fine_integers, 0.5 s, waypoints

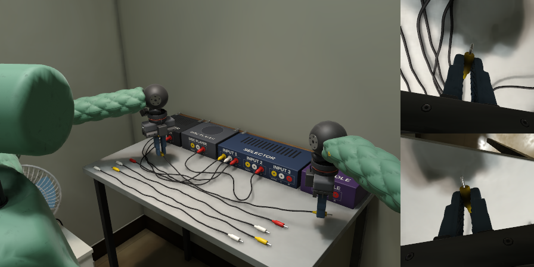R 760 -83 842, 0 0 -100, -86 -52 0, 11. L 663 523 841, 0 -1 -100, 98 -19 0, 11. Base. Camera 17 -521 1431, 57 72 -40, 77 -64 -5
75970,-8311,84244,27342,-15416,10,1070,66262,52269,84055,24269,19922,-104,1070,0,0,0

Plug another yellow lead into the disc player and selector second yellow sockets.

79835,8387,87605,30488,-7378,-60,0,73125,52569,87886,28912,12228,-22,0,-4,1,-2
